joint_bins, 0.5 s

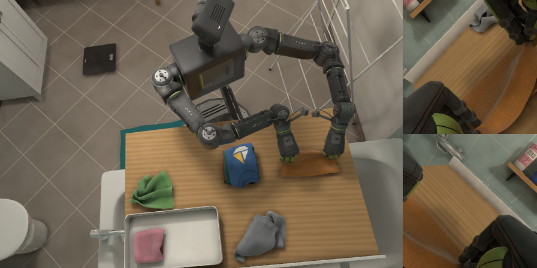R joints 86 -9 -90 79 37 -94 94, 527 139 925, 20 -3 -98, 97 -13 20, 0, tips 13 39 125, 22 50 126, 2 51 126, -13 47 122, -28 49 109. L joints 64 58 -60 87 87 -56 -16, 571 289 889, 7 -6 -100, -78 62 -9, 0, tips 15 -37 125, 22 -53 126, 1 -51 126, -13 -47 122, -28 -49 109. Torso joints 362. Base. Camera 805 -252 2248, -38 6 -92, 41 90 -11

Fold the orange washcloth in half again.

131 133 132 127 132 137 115 0 128 128 128 128 128 128 128 128 128 128 128 128 128 128 128 140 117 132 114 129 120 124 0 128 128 128 128 128 128 128 129 128 128 128 128 128 128 128 128 128 128 128
